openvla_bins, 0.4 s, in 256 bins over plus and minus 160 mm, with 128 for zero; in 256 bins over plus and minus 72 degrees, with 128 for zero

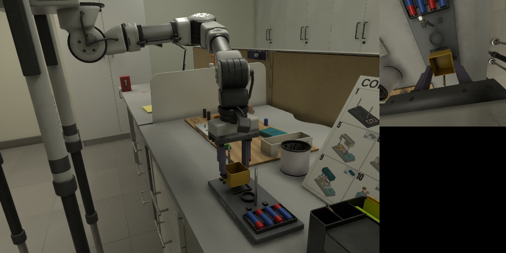R 109 96 649, 7 94 32, -94 17 -28, 51. Base. Camera 382, -7 -94 -32

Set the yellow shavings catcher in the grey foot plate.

128 131 129 128 128 128 110 128 128 128
